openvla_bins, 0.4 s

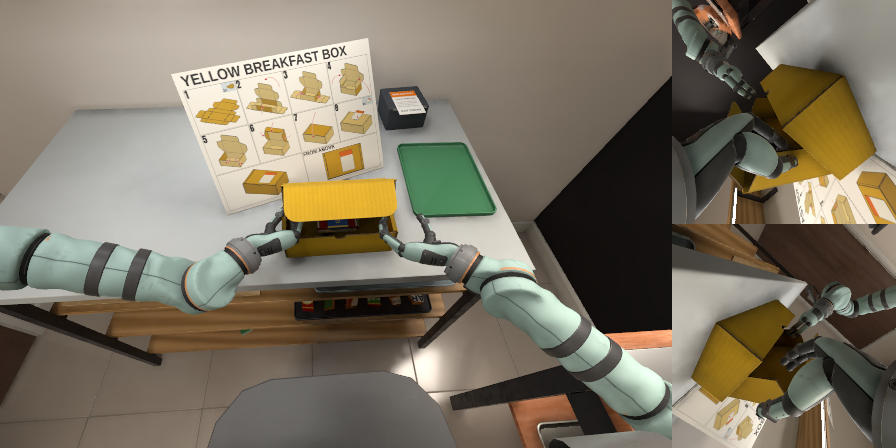R 126 -4 540, -20 -72 66, -98 16 -13, 58, tips 13 4 105, 17 74 106, 3 74 105. L -96 -24 562, 3 -73 68, -100 -3 2, 0, tips 13 -33 104, 18 -43 105, 3 -45 104. Base. Camera 1403, 1 -58 -81

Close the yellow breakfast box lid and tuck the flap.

159 109 107 88 88 144 184 128 128 128 128 128 128 128 128 128 129 128 128 128 128 128 0 128 128 128 128 127 129 128 128 128 128 128 128
